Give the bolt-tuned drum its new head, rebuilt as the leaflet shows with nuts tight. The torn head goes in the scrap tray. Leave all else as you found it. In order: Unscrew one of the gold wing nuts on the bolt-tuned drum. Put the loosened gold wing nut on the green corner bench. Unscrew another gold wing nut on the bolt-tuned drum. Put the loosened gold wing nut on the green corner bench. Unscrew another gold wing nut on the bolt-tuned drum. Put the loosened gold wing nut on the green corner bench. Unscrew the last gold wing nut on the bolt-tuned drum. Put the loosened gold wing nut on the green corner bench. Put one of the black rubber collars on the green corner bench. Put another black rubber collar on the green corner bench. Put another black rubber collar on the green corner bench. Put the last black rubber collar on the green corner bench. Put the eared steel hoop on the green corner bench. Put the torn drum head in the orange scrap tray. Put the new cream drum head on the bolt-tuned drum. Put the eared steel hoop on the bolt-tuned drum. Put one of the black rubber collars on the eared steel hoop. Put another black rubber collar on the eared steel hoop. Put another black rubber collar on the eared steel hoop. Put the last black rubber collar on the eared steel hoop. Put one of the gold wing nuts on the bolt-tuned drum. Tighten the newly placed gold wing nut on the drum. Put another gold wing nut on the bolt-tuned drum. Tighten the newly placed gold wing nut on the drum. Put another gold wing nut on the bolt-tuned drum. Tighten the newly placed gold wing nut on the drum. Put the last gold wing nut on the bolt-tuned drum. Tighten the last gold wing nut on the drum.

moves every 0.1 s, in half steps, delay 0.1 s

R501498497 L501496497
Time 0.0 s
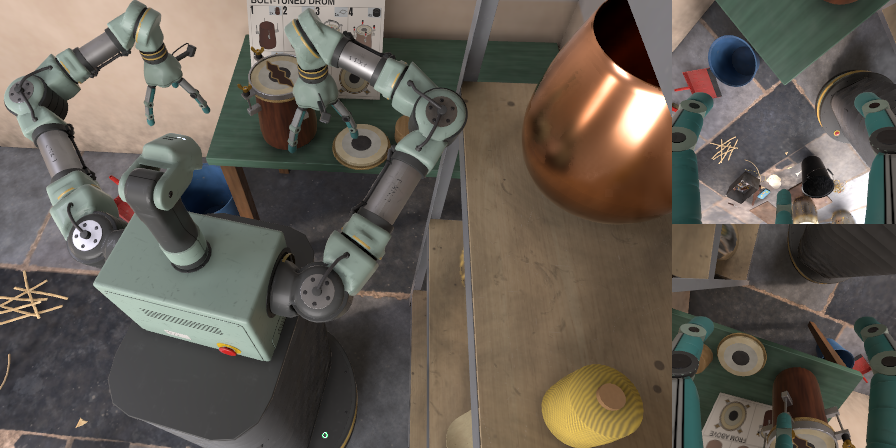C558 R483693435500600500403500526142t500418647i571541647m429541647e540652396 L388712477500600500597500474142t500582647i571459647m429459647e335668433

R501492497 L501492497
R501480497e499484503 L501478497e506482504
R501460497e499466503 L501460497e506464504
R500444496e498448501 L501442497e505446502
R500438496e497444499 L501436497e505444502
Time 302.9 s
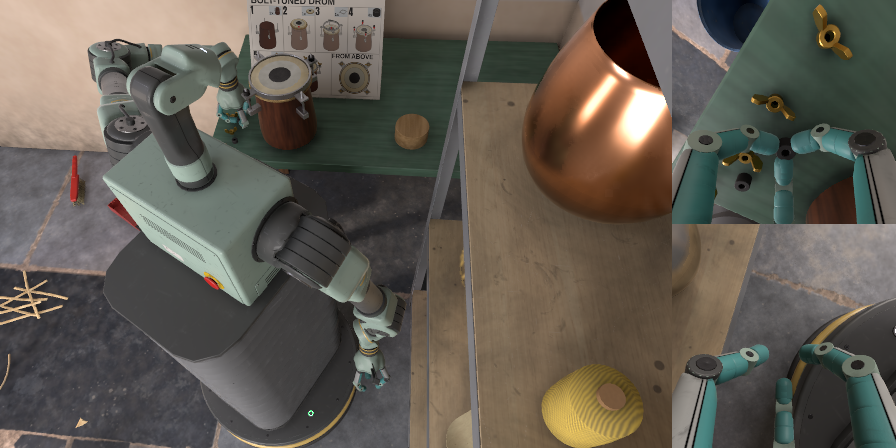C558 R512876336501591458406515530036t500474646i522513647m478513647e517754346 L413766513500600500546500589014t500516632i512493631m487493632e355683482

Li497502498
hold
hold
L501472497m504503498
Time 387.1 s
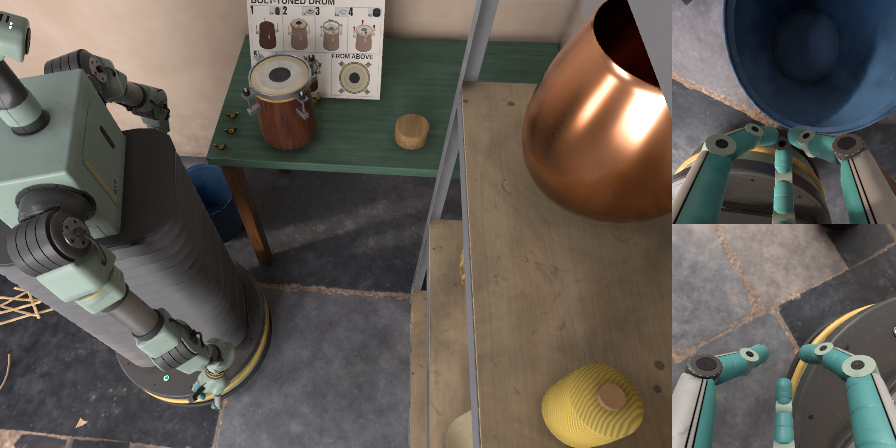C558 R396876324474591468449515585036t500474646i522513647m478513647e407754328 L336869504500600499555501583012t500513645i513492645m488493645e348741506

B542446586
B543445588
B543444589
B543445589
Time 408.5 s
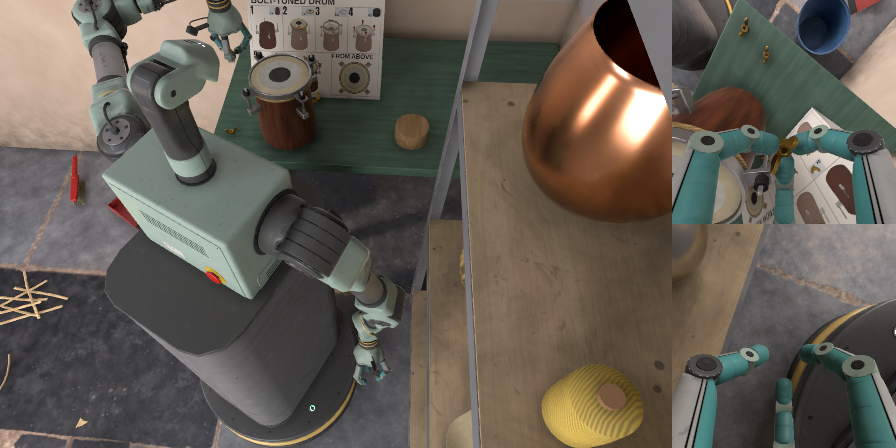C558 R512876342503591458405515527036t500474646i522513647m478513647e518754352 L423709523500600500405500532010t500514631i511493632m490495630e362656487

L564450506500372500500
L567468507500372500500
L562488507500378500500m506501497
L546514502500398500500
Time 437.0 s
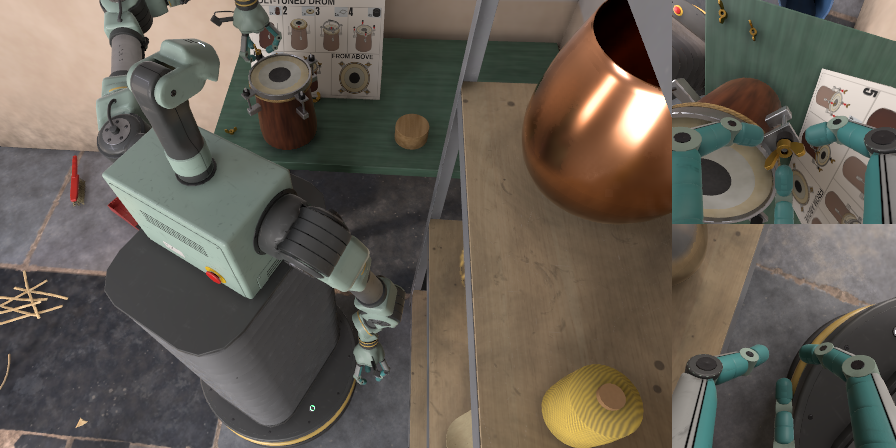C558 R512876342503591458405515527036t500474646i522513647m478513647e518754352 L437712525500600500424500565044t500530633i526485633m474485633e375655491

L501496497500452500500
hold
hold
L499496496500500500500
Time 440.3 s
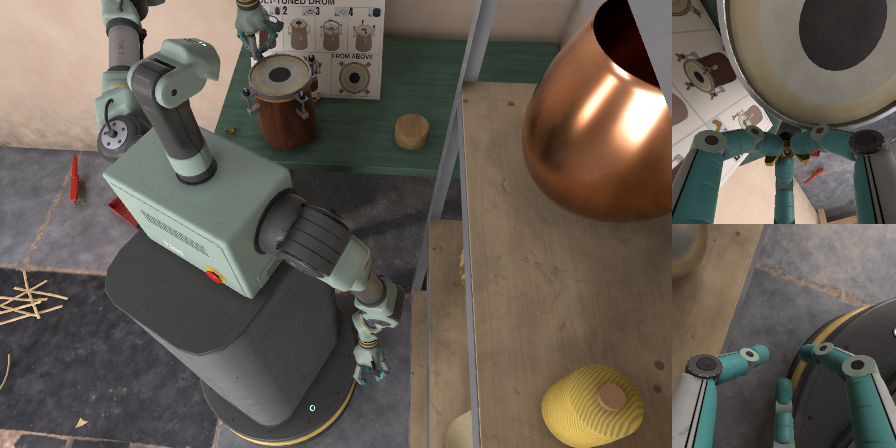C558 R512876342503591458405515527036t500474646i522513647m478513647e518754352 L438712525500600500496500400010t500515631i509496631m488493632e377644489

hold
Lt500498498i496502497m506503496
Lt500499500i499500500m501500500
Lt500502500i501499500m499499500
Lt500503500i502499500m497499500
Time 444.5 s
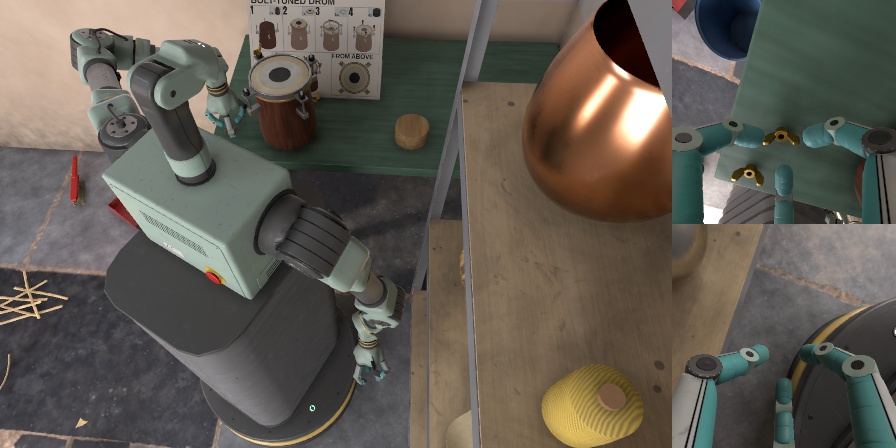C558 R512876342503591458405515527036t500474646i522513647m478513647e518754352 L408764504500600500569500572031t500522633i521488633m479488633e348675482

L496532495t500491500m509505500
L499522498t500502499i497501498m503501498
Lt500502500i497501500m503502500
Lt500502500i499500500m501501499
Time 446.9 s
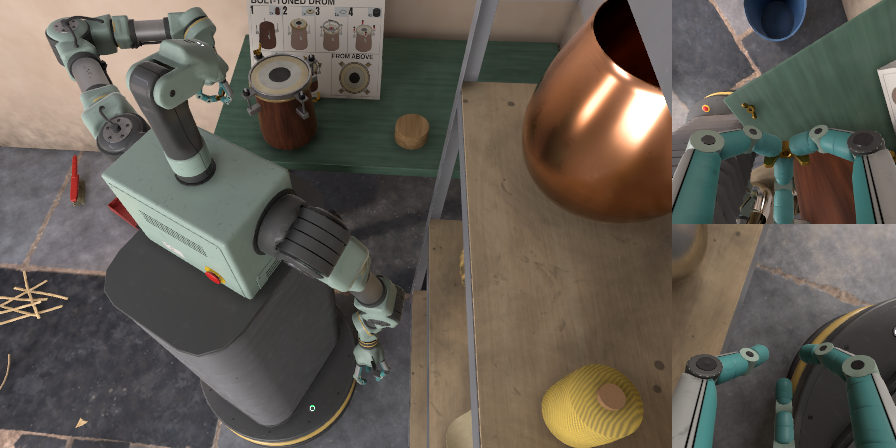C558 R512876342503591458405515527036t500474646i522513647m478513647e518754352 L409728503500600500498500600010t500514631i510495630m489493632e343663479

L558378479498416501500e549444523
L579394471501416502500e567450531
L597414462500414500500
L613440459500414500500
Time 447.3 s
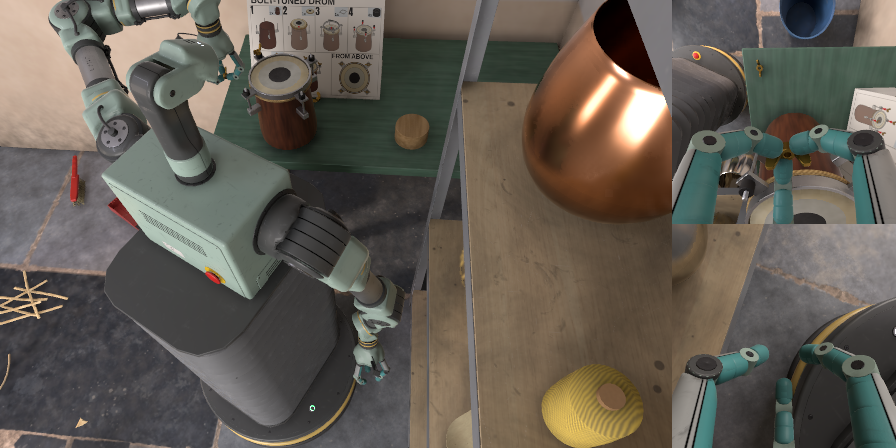C558 R512876342503591458405515527036t500474646i522513647m478513647e518754352 L421709499500600500449500586009t500514631i509495629m489493632e353654483

L622460455498414501500
L628480453498416501500
L629490450500416500500i495502497m510508492
L629496450500416500500
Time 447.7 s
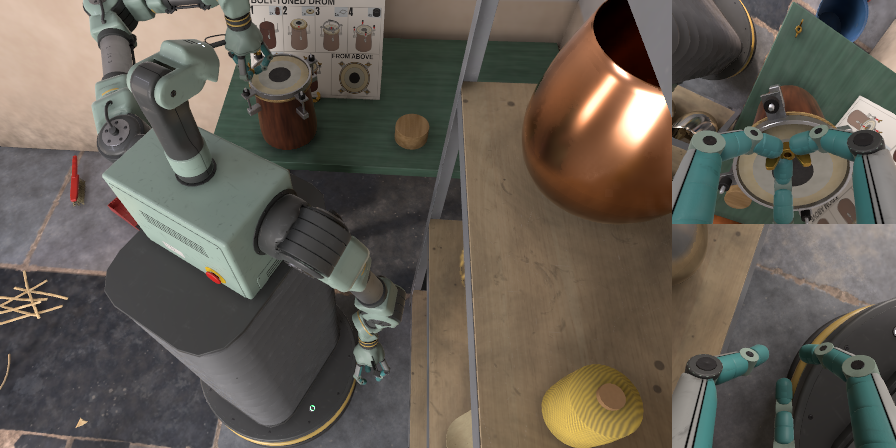C558 R512876342503591458405515527036t500474646i522513647m478513647e518754352 L443704491499600500413500550009t500515631i509495629m489493632e374652490

L625498452501416497500
L614500458501424497500
L599504462501434497500
L573510471500450500500
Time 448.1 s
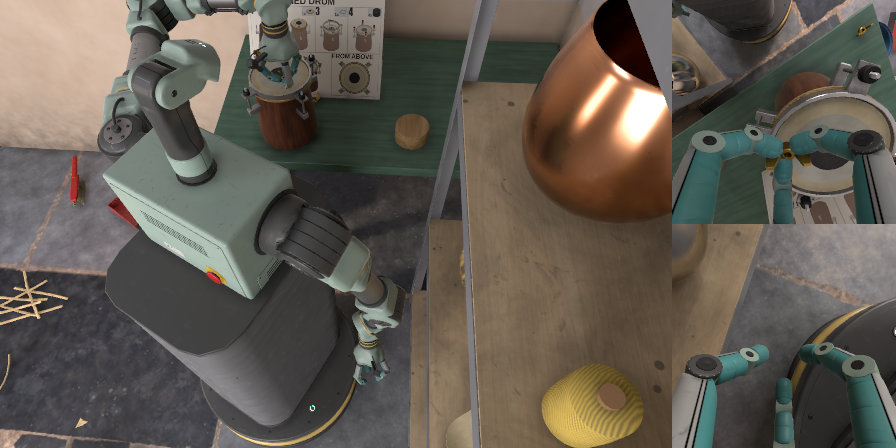C558 R512876342503591458405515527036t500474646i522513647m478513647e518754352 L464704484500600500400500505009t500515631i509495629m489493632e395655493

L546516481500464500500
L523514492499480498500
Lt500497498i499500500m506507494
L499500498
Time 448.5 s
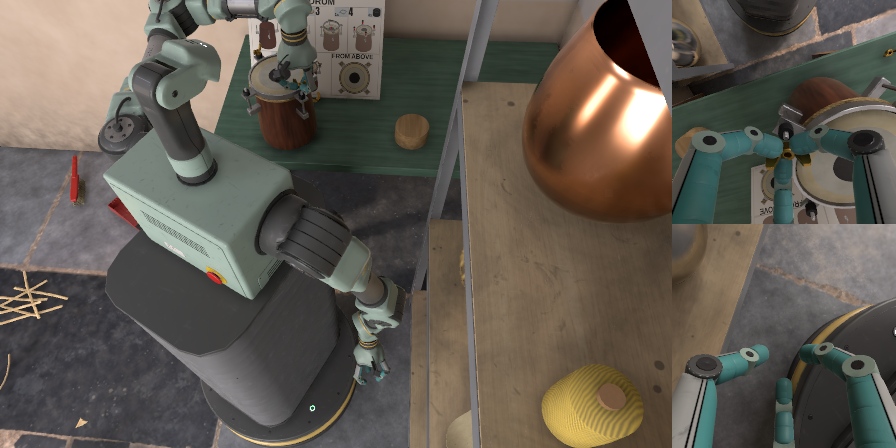C558 R512876342503591458405515527036t500474646i522513647m478513647e518754352 L470707482500600500401500489009t500515631i509495629m489493632e402657493

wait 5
L497498499
hold
hold
L498504501
L498510501
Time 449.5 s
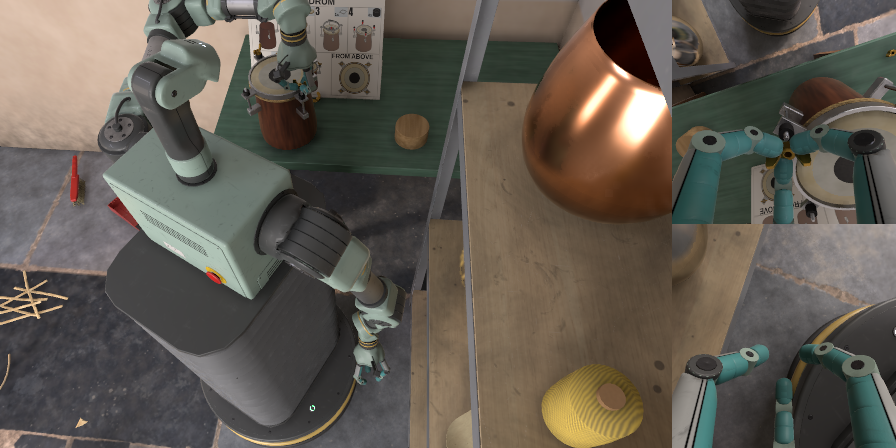C558 R512876342503591458405515527036t500474646i522513647m478513647e518754352 L470707482500600500401500489010t500515631i509495630m489493632e401658493

L497514499
L499514498
L499512498t500496497i499499500m507508493
L499510498
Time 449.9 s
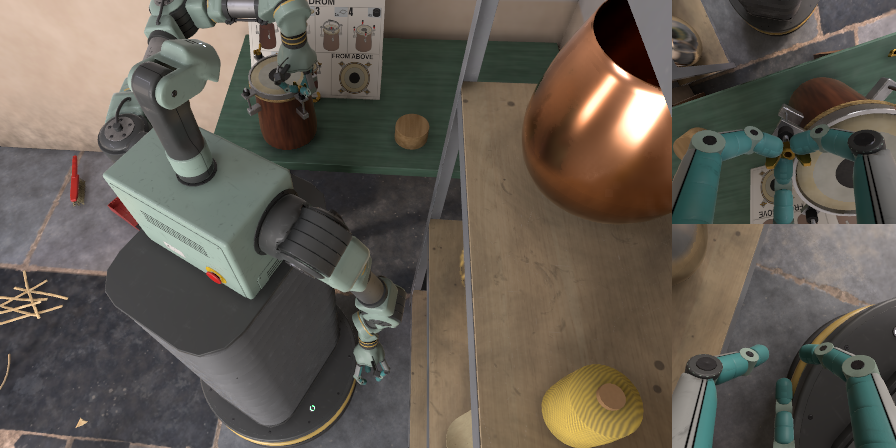C558 R512876342503591458405515527036t500474646i522513647m478513647e518754352 L470710482500600500401500489010t500515631i509495630m489493632e401660493

hold
hold
hold
L497500499500508500500t500495497i497500499m508509492
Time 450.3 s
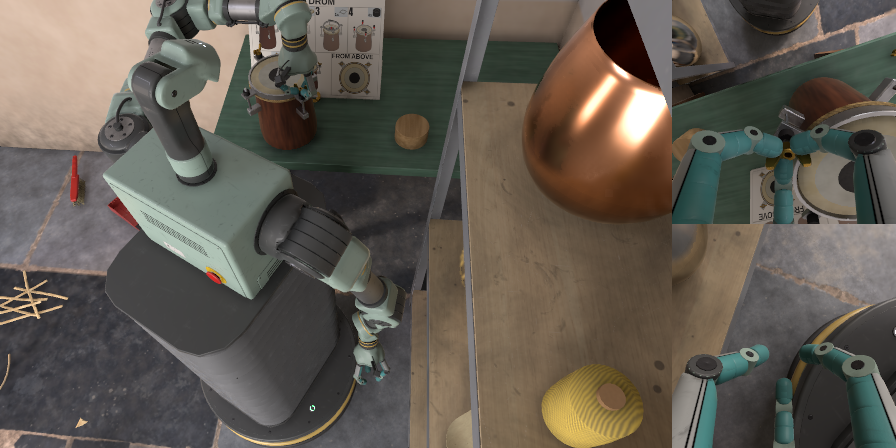C558 R512876342503591458405515527036t500474646i522513647m478513647e518754352 L470711482500600500401500489010t500515631i509495629m489493632e401660493

L497502499500522500500
L497502497500560500500t500494497i497501499m509509492
L495502498500600500500i498500499m508509492
L493498498500630500500i496501498m509510491
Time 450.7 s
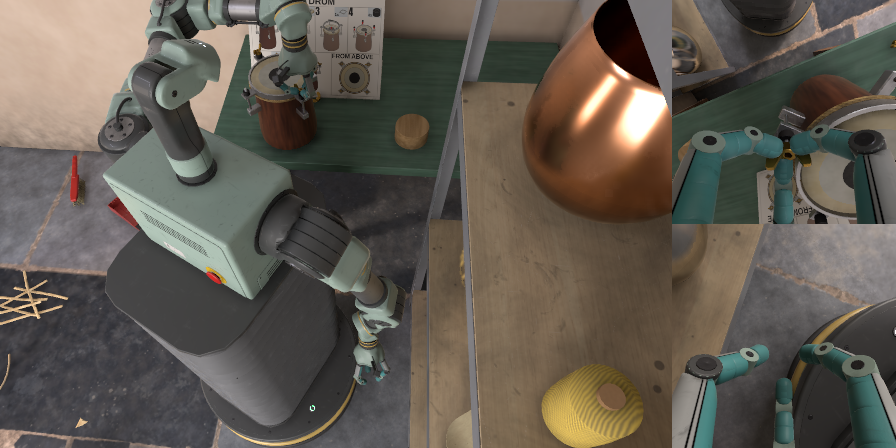C558 R512876342503591458405515527036t500474646i522513647m478513647e518754352 L470711482500600500400500510010t500515631i509495630m489493631e401659493

L493498498500640500500t500493496i494502497m511511490
L493498498500640500500t500492495i493503496m512511489
L494498500500640500500
L494498500500640500500t500493496i494502497m511511490
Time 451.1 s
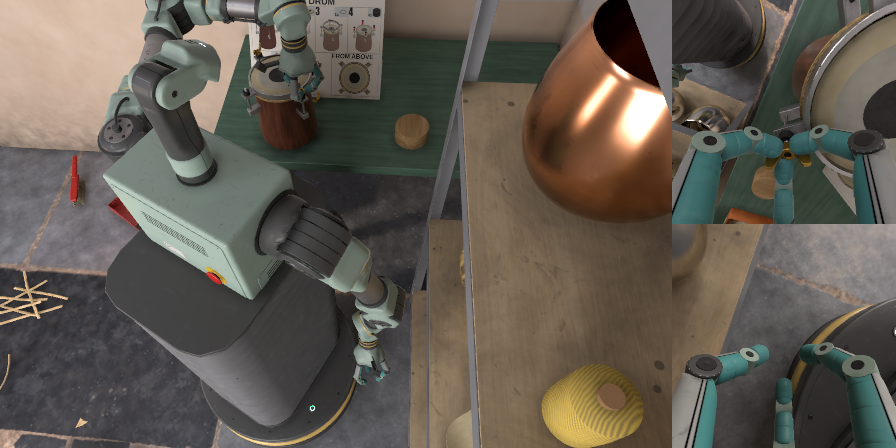C558 R512876342503591458405515527036t500474646i522513647m478513647e518754352 L469711482500600500440500580009t500515631i509495630m488493632e400654492

L494498502500640500500i495502497
L494498502500640500500
L495500504500640500500m510510490
L495500504502642499500t500494496i496502498
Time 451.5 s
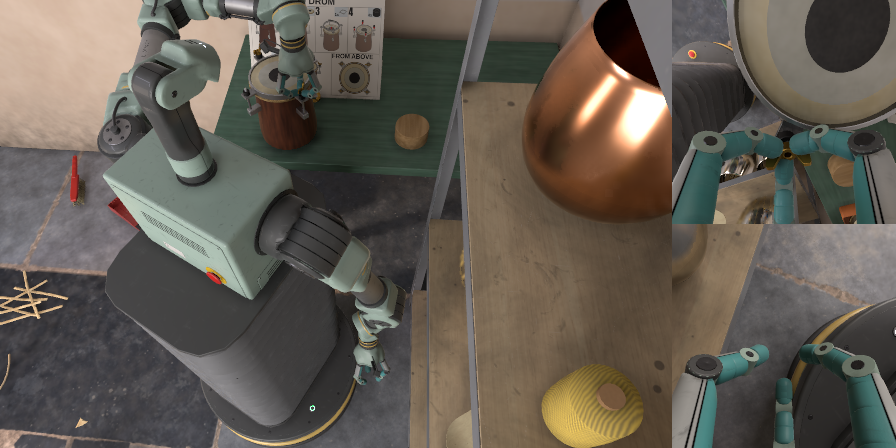C558 R512876342503591458405515527036t500474646i522513647m478513647e518754352 L469711482500600500520500598009t500515631i509495630m488493632e399649492

L497500503500642500500i497501498
L498498505500642500500m510509491
L500498504500640500500t500493496m511510490
L500498504500640500500t500492495i496502497m512510489
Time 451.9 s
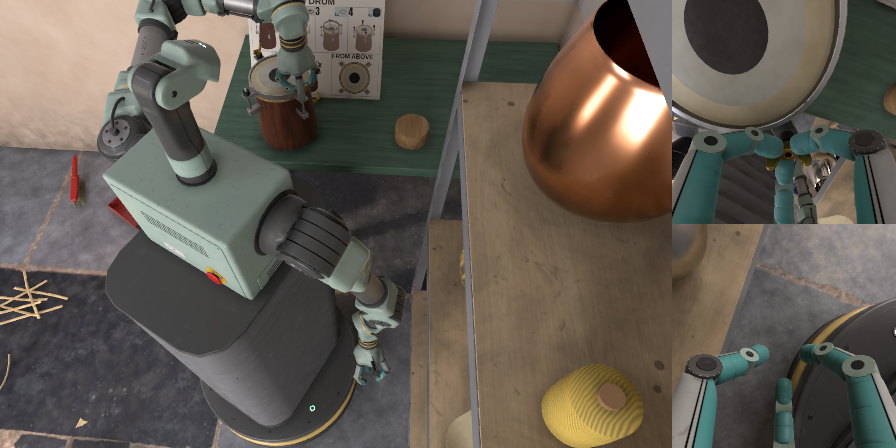C558 R512876342503591458405515527036t500474646i522513647m478513647e518754352 L469712483499600500587501549010t500515631i509495629m488494631e399646491

L501498502502640499500
L501500502500642500500
L503500501499642498500
L502500499499642498500
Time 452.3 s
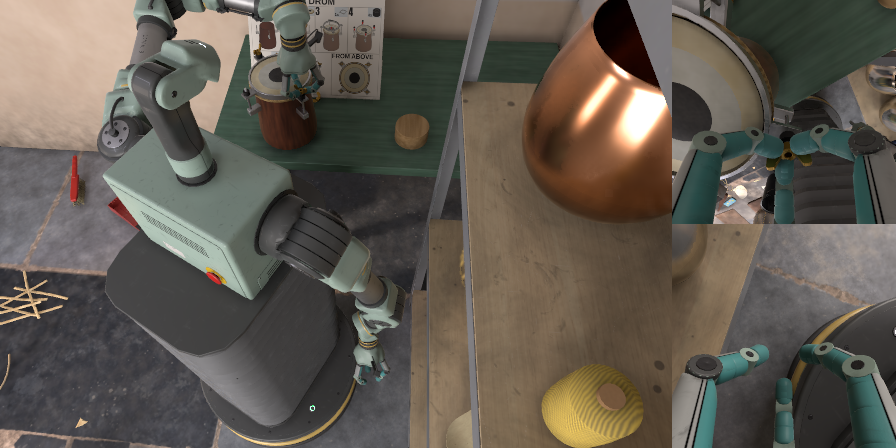C558 R512876342503591458405515527036t500474646i522513647m478513647e518754352 L469712483500600500594500467009t500515631i509496629m488494631e400643490

L502498499499640498500
L501498497502640499500
L501498497500640500500m513510489
L500500496500642500500
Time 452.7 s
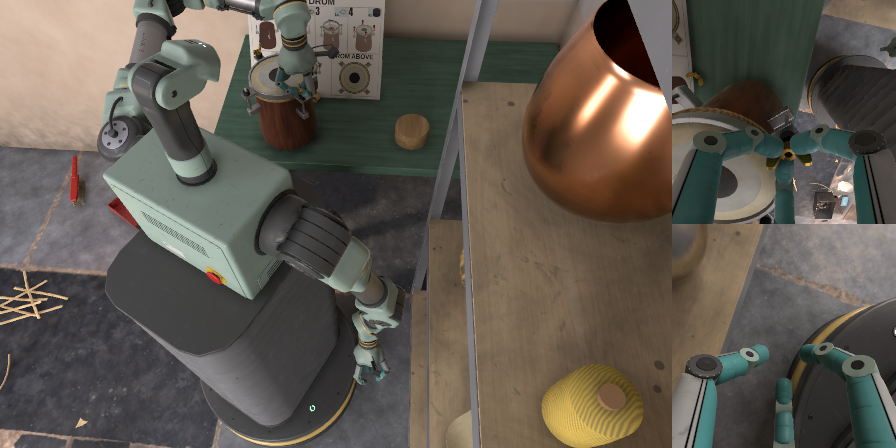C558 R512876342503591458405515527036t500474646i522513647m478513647e518754352 L470712483500600500538500407009t500515631i509496629m488494631e401640489

L500500496500642500500
L499500496500642500500
L499500496500632500500
L497500497500594500500
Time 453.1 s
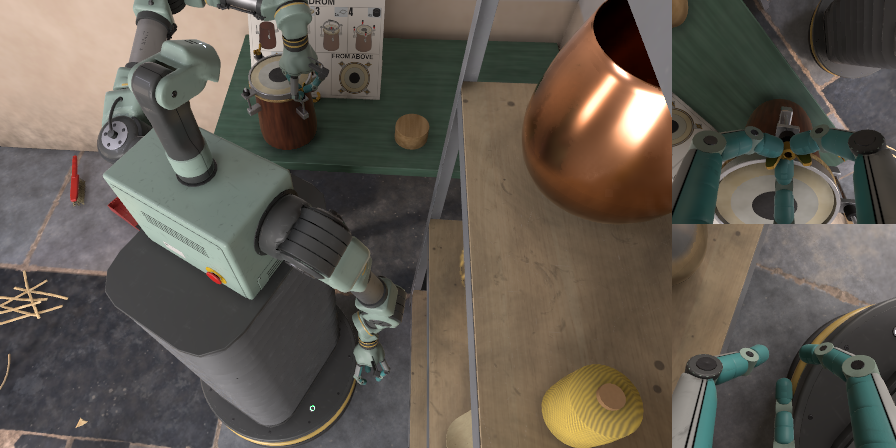C558 R512876342503591458405515527036t500474646i522513647m478513647e518754352 L470712483500600500455500411010t500515631i509496629m489493631e402638488

hold
L497500499499514498500
hold
hold
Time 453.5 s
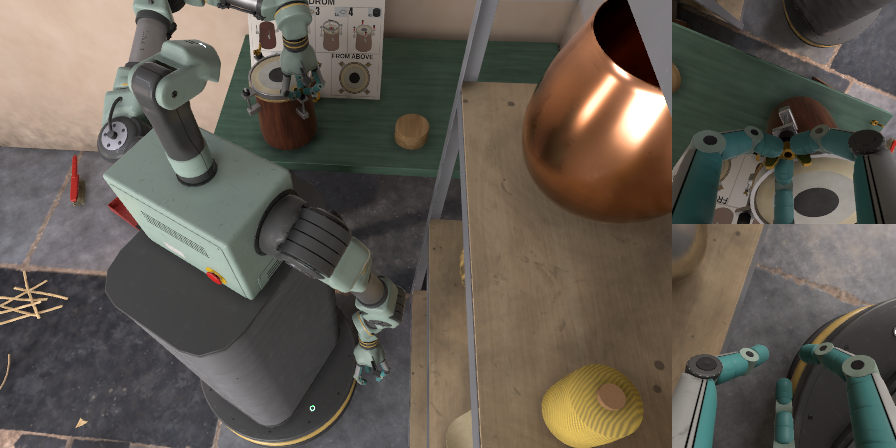C558 R512876342503591458405515527036t500474646i522513647m478513647e518754352 L470712482500600500430500429010t500515631i509496629m489493631e402638488

L496500500500496500500t500494496i496501498m510509491
L496500500500494500500t500498499i499501500m504503498
L493500498500492500500t500501500i501500500m499500500
L491500499500482500500t500502500i502499500m498499500
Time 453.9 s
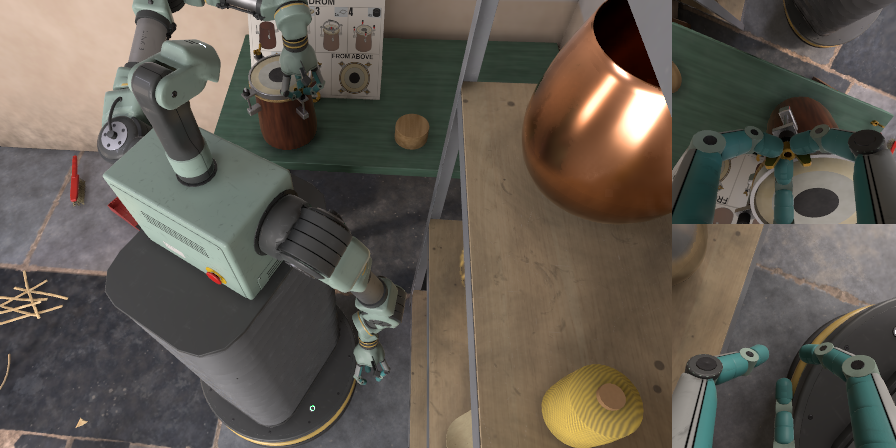C558 R512876342503591458405515527036t500474646i522513647m478513647e518754352 L470712482500600500431500428010t500515631i510496630m489493631e402638488

L491498499500444500500t500504500i502498500m497499500
L494498500500398500500t500505500i503497500m496498500
L496498500499366498500t500513501i513491501m488494500
L498498501499354498500t500511502i515488501m488494501
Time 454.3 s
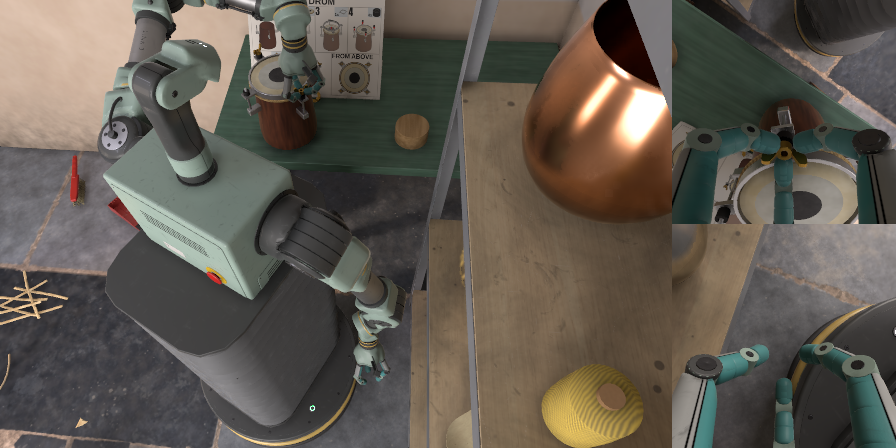C558 R512876342503591458405515527036t500474646i522513647m478513647e518754352 L470712482500600500462500408019t500520631i515495630m485491632e401639489

L499498503499352498500i515487502
L499498503500350500500i510489501
L497498499500352500500i501498501
L499496496500354500500i497501501
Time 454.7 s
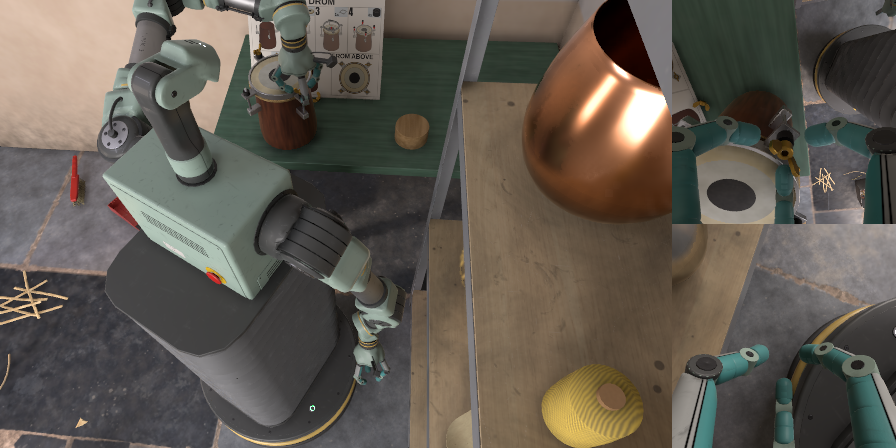C558 R512876342503591458405515527036t500474646i522513647m478513647e518754352 L470712483500600500548500412047t500530633i531482632m475486632e400642489

L499496496500354500500i495503500e501510504
L499498496500354500500i497502500
L499498498500354500500
L499498498500354500500
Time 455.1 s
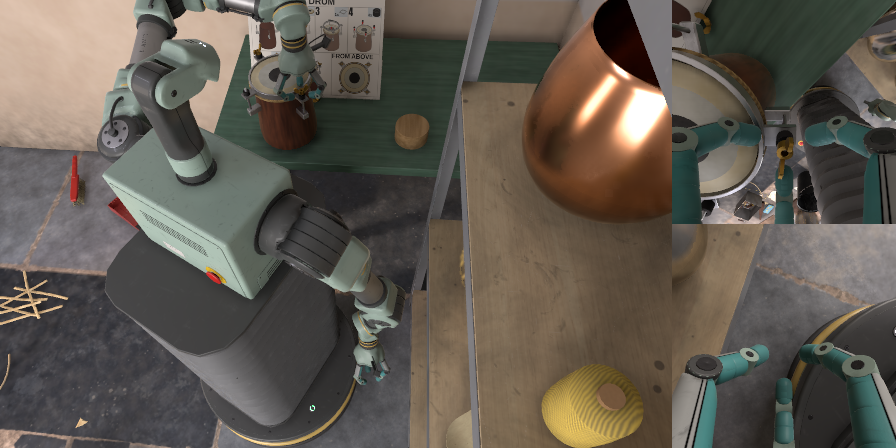C558 R512876342503591458405515527036t500474646i522513647m478513647e517754352 L470712482500600500598500481044t500530633i527484632m474486632e400644490

L497496499500354500500
L497498499500354500500
L497498499500354500500
L499498498500354500500
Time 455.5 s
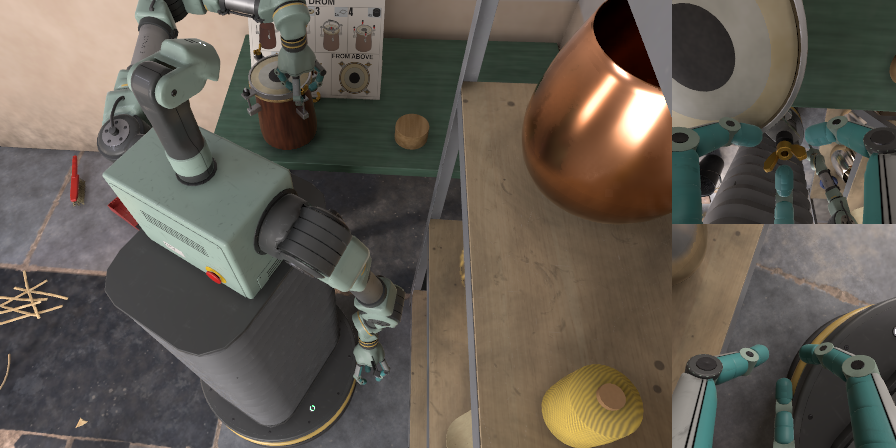C558 R512876342503591458405515527036t500474646i522513647m478513647e517754352 L469712483500600500577500564044t500530633i526485632m474486632e400647491

L499498498501354502500
L499496498501354502500
L499498498500354500500
L499498498500354500500
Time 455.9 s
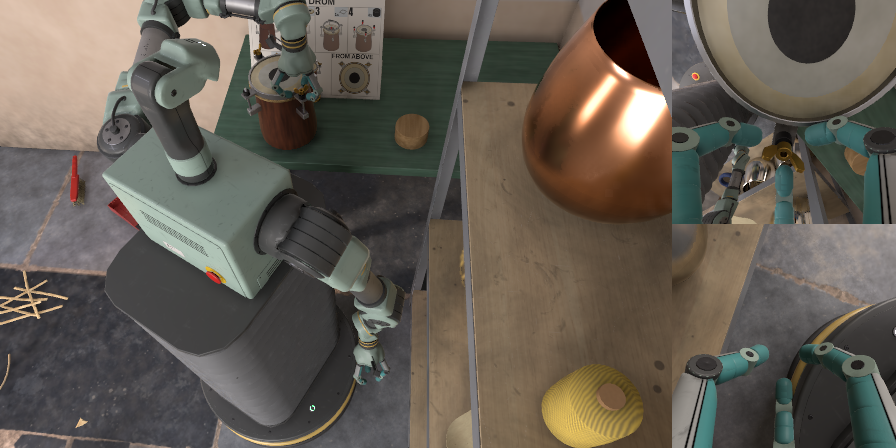C558 R512876342503591458405515527036t500474646i522513647m478513647e517754352 L470712483500600500500500600044t500530633i526485632m474486632e400651492

L497498499500354500500
L497498499500354500500
L499498498500354500500
L499498496500362500500
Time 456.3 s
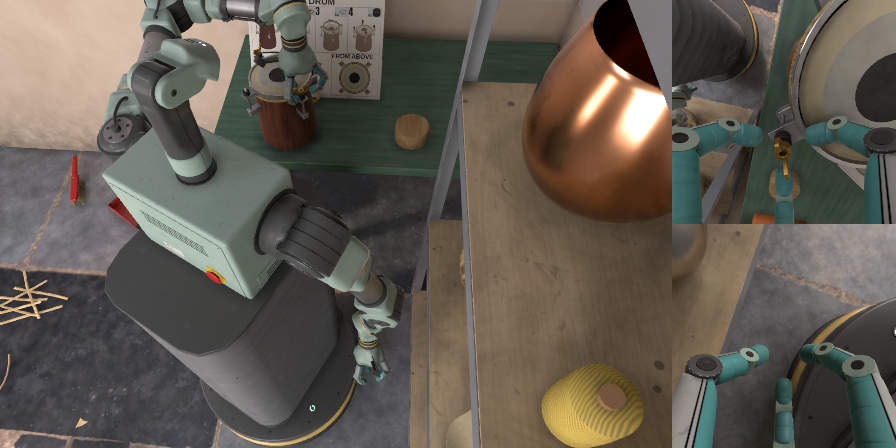C558 R512876342503591458405515527036t500474646i522513647m478513647e517754352 L469712483500600500423500563044t500530633i526485632m474486632e400656493

L499498498500402500500
hold
hold
hold
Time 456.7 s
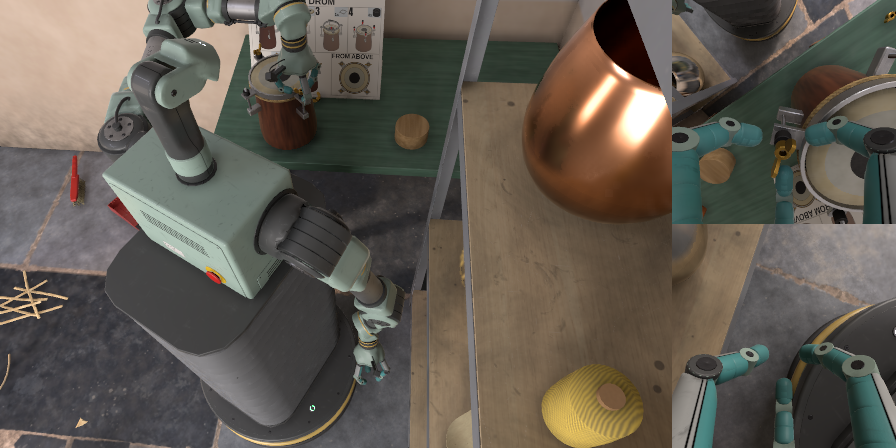C558 R512876342503591458405515527036t500474646i522513647m478513647e517754352 L470712483500600500401500514044t500530633i526485632m474486632e400658493

hold
L499494498500500500500t500494499i493504500m507504500
L501490497t500490499i490506500m510506500
Lt500487500i490506500m511506500
L501494497500508500500t500490500i490506500m510505500
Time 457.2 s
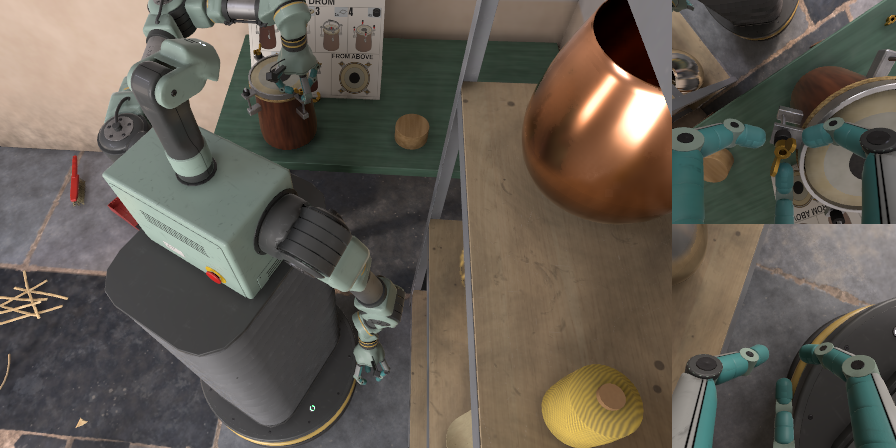C558 R512876342503591458405515527036t500474646i522513647m478513647e517754352 L470711483500600500401500514029t500523632i520488633m481489633e401658493

L499496498500548500500t500492500i496503500m505502500
L499498498500596500500t500499500i496503500m504502500
L499498496500632500500t500501499i497502498m504502498
L500498496500646500500t500499497i492504495m509504494
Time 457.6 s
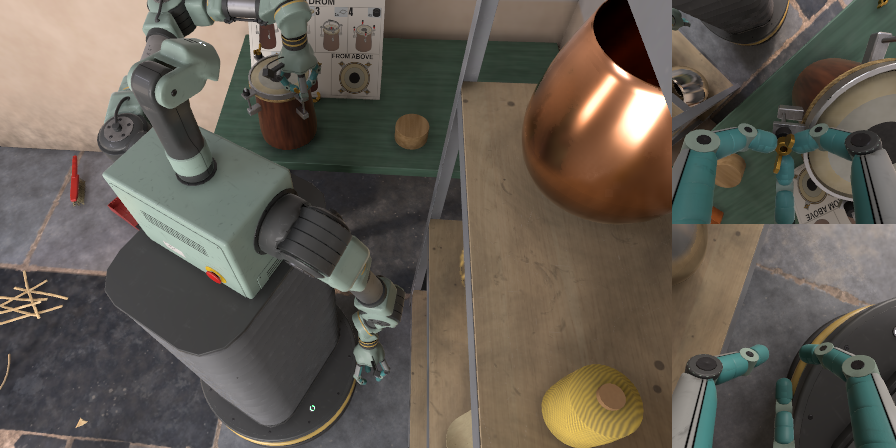C558 R512876342503591458405515527036t500474646i522513647m478513647e517754352 L470711483500600500412500547015t500515633i514492633m486493633e401655493

L500498494500648500500t500494495i489506492m513506491
L499496496500648500500t500493495i487507490m515506489
L499496496499648498500i487507490m513504491
L497496497499648498500t500492496i486508490m514504491
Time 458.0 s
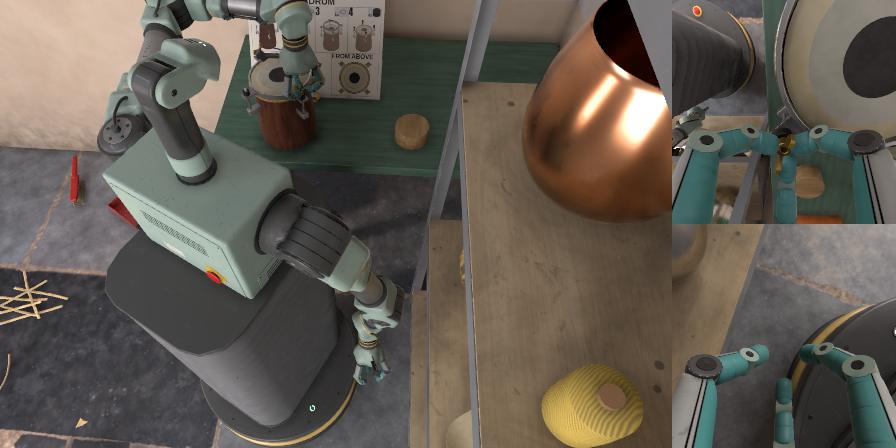C558 R512876342503591458405515527036t500474646i522513647m478513647e517754352 L470711482499600500480500598010t500514630i512493631m489497631e401650492

L497496497499648498500
L497496497502648499500
L497496497502648499500t500494496i487508490m514504491
L497496497500648500500t500495497i488508491m513503492
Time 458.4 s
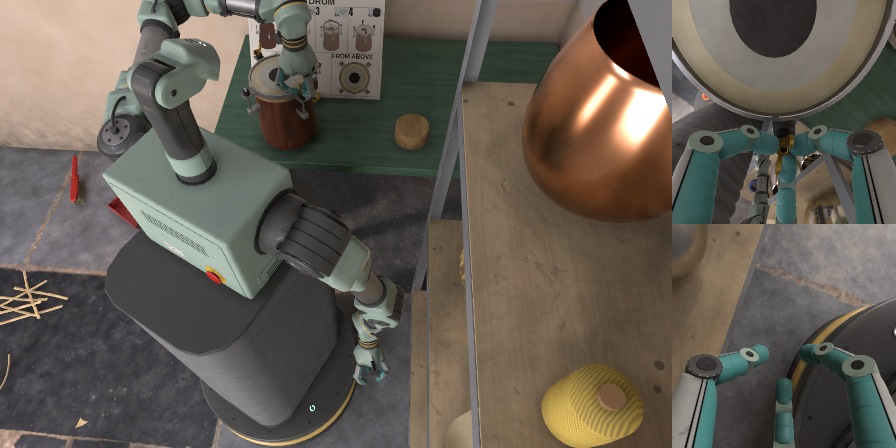C558 R512876342503591458405515527036t500474646i522513647m478513647e517754352 L470711482500600500564500577010t500514631i512493632m489497631e400646491

L497496497500648500500i489507492m512502493
L497496497500648500500t500496498i490507493m511502494
L497496499500648500500m510501494
L497496499500648500500i491507493
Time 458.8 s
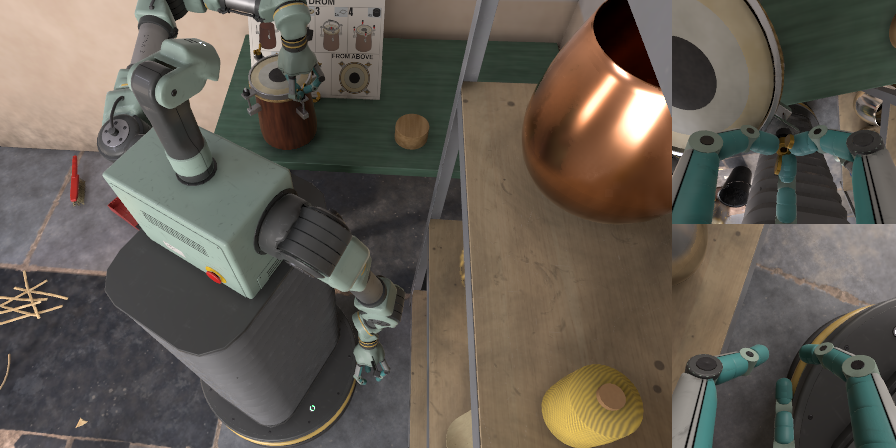C558 R512876342503591458405515527036t500474646i522513647m478513647e517754352 L469711482500600500600500499010t500514631i512493632m489497632e400643490

L497496499500648500500t500497498i491506494m509500495
L497496499499648498500
L498498501500648500500i492506494
L498498501500648500500m508500495
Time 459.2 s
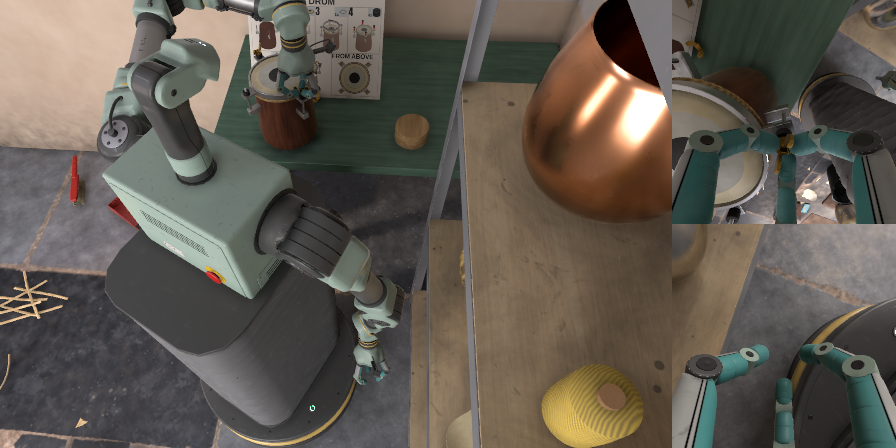C558 R512876342503591458405515527036t500474646i522513647m478513647e517754352 L469711482500600500562500421010t500514631i512493632m489497632e400640489

L500498500500650500500t500498499m508499496
L500498500500648500500i492505494
L500498500500648500500
L499498498500640500500
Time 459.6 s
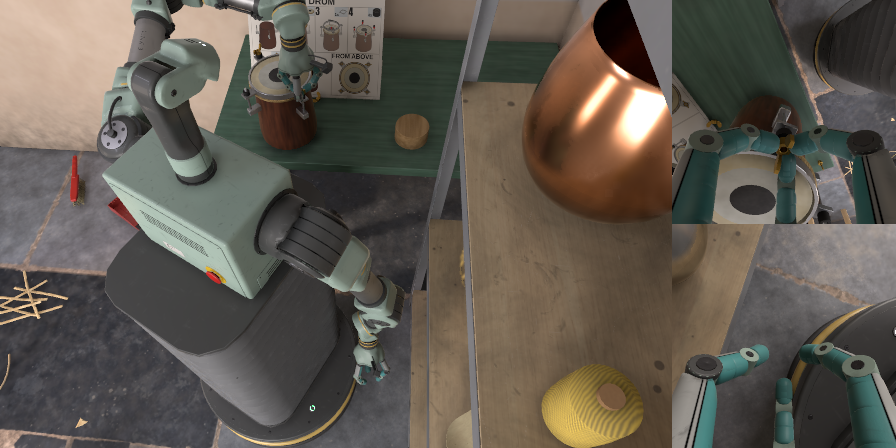C558 R512876342503591458405515527036t500474646i522513647m478513647e517754352 L469711483500600500477500403010t500514631i513494632m489496632e400638488

L499498498500600500500i491505494
L499498498500552500500
Li492505495m507500496
Lt500499500i493504496m506499498
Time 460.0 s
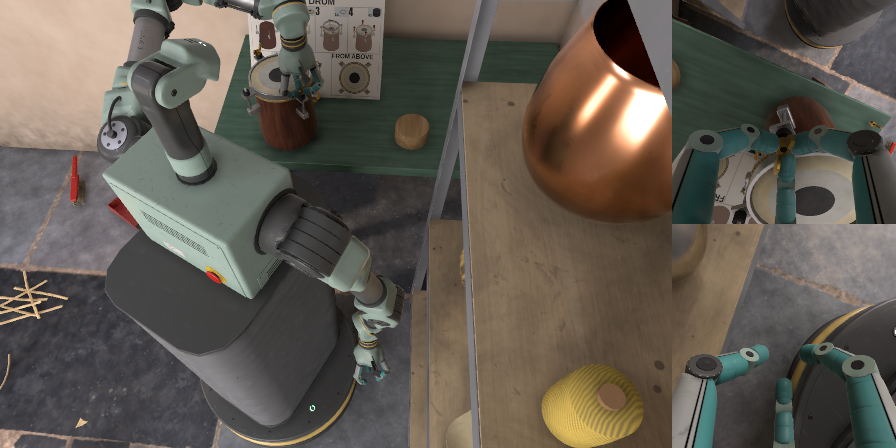C558 R512876342503591458405515527036t500474646i522513647m478513647e517754352 L469711483500600500430500429010t500514631i513494632m489496632e401637488

Lm506499497
Li494503496m505499498
L499498496500498500500t500500499i498501498m502500499
L499498496500494500500i501500500m499500500
L499498496500492500500t500502500i502499500m498499500
L499498496500484500500t500503500i503499500m498498500
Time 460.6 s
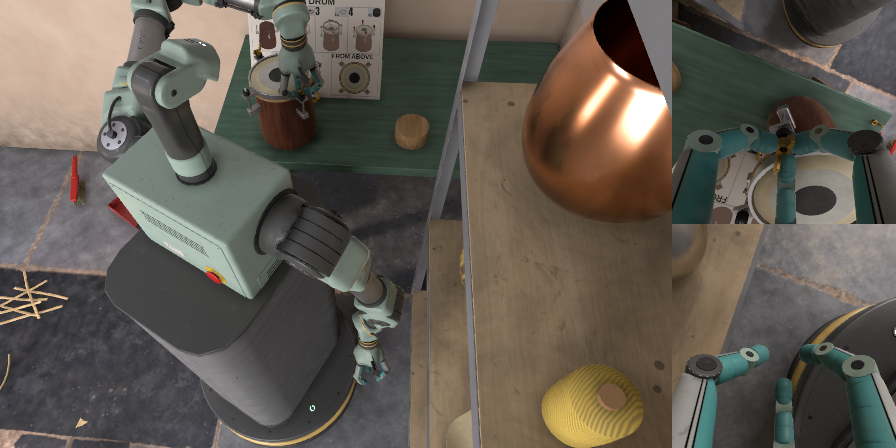C558 R512876342503591458405515527036t500474646i522513647m478513647e517754352 L469711483500600500431500428013t500515631i514493633m488496632e401637488

L499498496500448500500t500505500i504498500m497498500
L499498498500404500500t500512501i510494500m487491500
L499498498500372500500t500512502i510493500m487490500
L499496498500362500500t500512502m490492500
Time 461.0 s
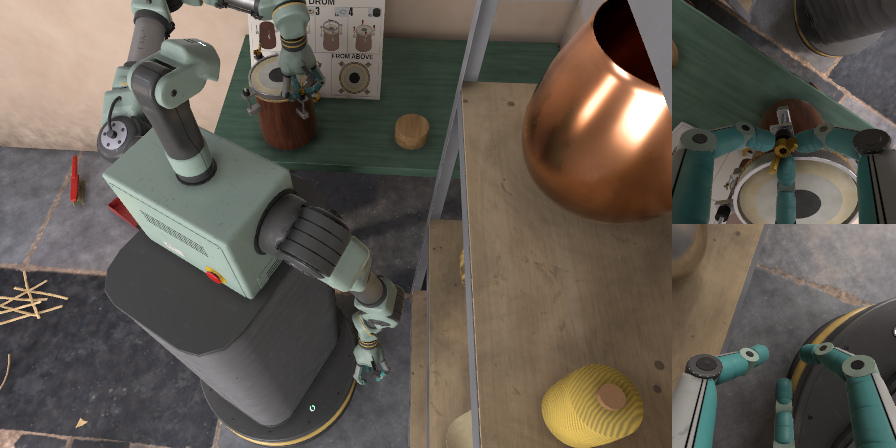C558 R512876342503591458405515527036t500474646i522513647m478513647e517754352 L469711482500600500461500408029t500524632i520489633m481491632e401639488

L499496498500360500500t500506501
L499496498500358500500t500501500i502499500m499499500
L499498498500358500500
L497498499500360500500
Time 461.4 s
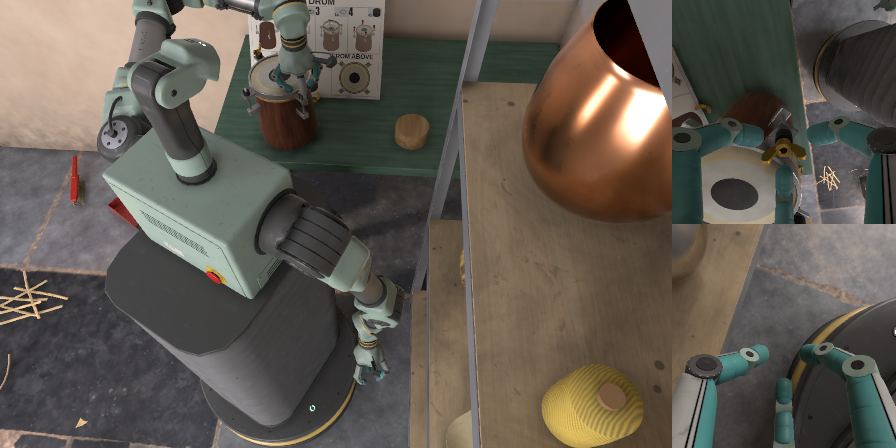C558 R512876342503591458405515527036t500474646i522513647m478513647e517754352 L470711482500600500543500410044t500531633i526485633m474485632e400641489

L497498499500360500500
L497498499501360502500
L499498498501360502500
L499498498500360500500
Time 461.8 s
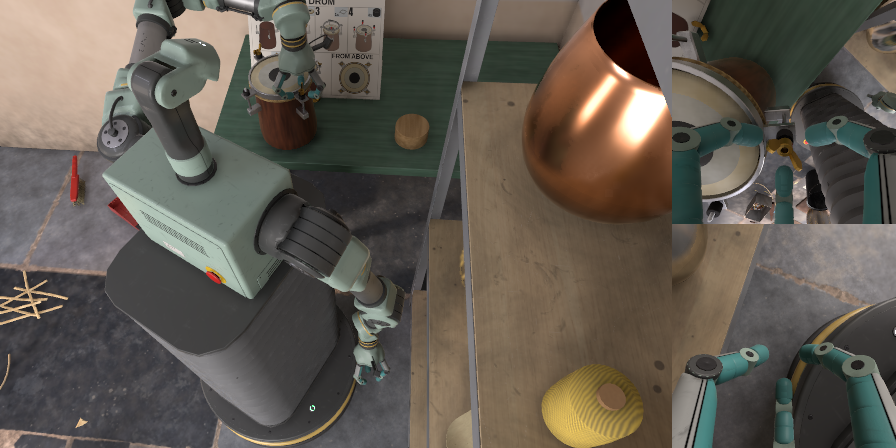C558 R512876342503591458405515527036t500474646i522513647m478513647e517754352 L469711483500600500596500473044t500530633i526485633m474485632e400643490

L499496498502360499500
L499498496500358500500
L499498496500358500500
L499498498500358500500
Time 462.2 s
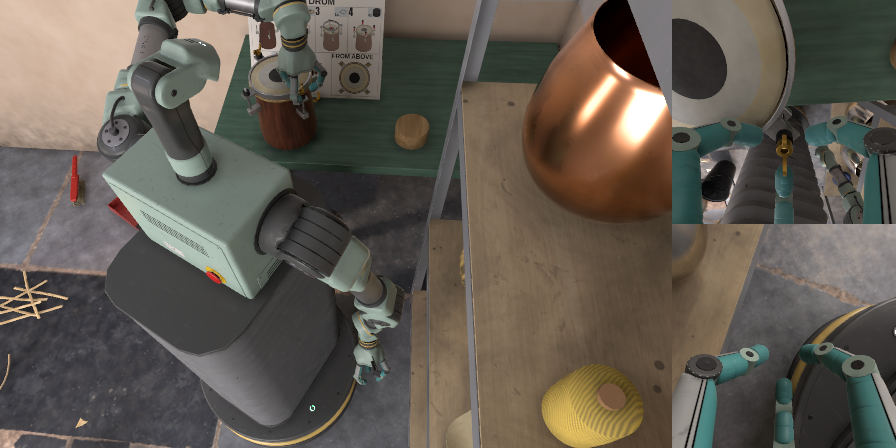C558 R512876342503591458405515527036t500474646i522513647m478513647e517754352 L470711482500600500584500554044t500530633i526485633m474485632e400647491

L497498499500360500500
L497498499500360500500e505514502
L497498499500360500500
L499498498500368500500
